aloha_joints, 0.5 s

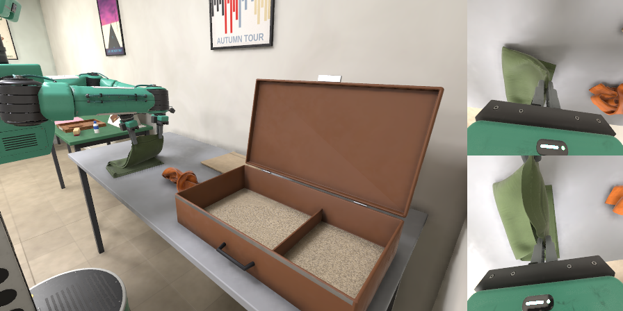R joints 85 2 -97 92 -103 83 91, 520 125 954, 13 -1 -99, 0 -100 1, 5. L joints 91 22 -104 74 -80 82 50, 667 121 956, -14 0 -99, 0 -100 0, 6. Torso joints 687. Base. Camera -12 -1156 1345, 66 66 -35, 71 -71 -1
[1.586, 0.392, -1.818, 1.295, -1.390, 1.431, 0.872, 0.06, 1.487, 0.032, -1.697, 1.598, -1.798, 1.453, 1.591, 0.04, 0.687, 0.000, 0.000, 0.000]

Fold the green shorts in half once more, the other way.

[1.586, 0.391, -1.818, 1.295, -1.390, 1.430, 0.873, 0.04, 1.487, 0.033, -1.696, 1.599, -1.798, 1.453, 1.591, 0.01, 0.687, 0.000, -0.001, 0.000]
